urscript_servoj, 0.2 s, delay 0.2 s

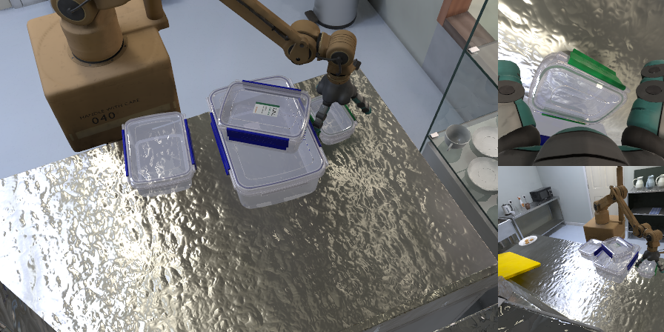R joints -55 64 128 -4 87 55, 448 565 70, 8 0 -100, 100 0 8, 133, tips 0 -91 113, 79 46 113, -79 45 113. Torso joints 191. Camera 1257 -4 1251, -51 19 -84, 38 93 -2
servoj([-0.9531, 1.1241, 2.2357, -0.0623, 1.5261, 0.9523])
rq_move(0)
set_thumb([0.000, -0.091, 0.113])
set_index([0.079, 0.046, 0.113])
set_middle([-0.079, 0.045, 0.113])
set_torso([0.191])

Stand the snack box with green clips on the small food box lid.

servoj([-0.9440, 1.1426, 2.2875, -0.0617, 1.5265, 0.9430])
set_thumb([0.000, -0.091, 0.112])
set_index([0.079, 0.045, 0.113])
set_middle([-0.079, 0.046, 0.113])
